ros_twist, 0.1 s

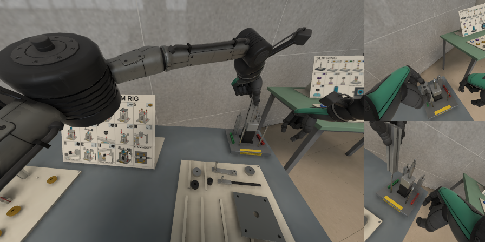R 593 -350 896, -3 18 -98, 99 12 -1, 20, tips 15 22 125, 15 71 126, 6 44 74, -10 41 66, -21 39 60. L 628 -202 1014, 0 -41 -91, -100 1 0, 7, tips 15 -31 124, 16 -60 125, 6 -45 63, -11 -43 56, -22 -41 51. Base. Head 6 21. Camera 203 10 1209, 81 10 -57, 10 -99 -3

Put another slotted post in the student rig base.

right_twist: {linear: {x: 0.000, y: 0.000, z: 0.000}, angular: {x: 0.00, y: 0.00, z: 0.00}}
right_gripper: {position: 0.020}
right_thumb: {thumb_x: 0.000, thumb_y: 0.000, thumb_z: 0.000}
right_index: {index_x: 0.000, index_y: 0.000, index_z: 0.000}
right_middle: {middle_x: 0.000, middle_y: 0.000, middle_z: 0.000}
right_ring: {ring_x: 0.000, ring_y: 0.000, ring_z: 0.000}
right_little: {little_x: 0.000, little_y: 0.000, little_z: 0.000}
left_twist: {linear: {x: 0.005, y: 0.003, z: -0.016}, angular: {x: 0.13, y: 0.01, z: 0.00}}
left_gripper: {position: 0.000}
left_thumb: {thumb_x: 0.000, thumb_y: 0.000, thumb_z: 0.000}
left_index: {index_x: 0.000, index_y: 0.000, index_z: 0.000}
left_middle: {middle_x: 0.000, middle_y: 0.000, middle_z: 0.000}
left_ring: {ring_x: 0.000, ring_y: 0.000, ring_z: 0.000}
left_little: {little_x: 0.000, little_y: 0.000, little_z: 0.000}
cmd_vel: {linear: {x: 0.000, y: 0.000}, angular: {z: 0.00}}
head: {pan: 0.00, tilt: 0.00}
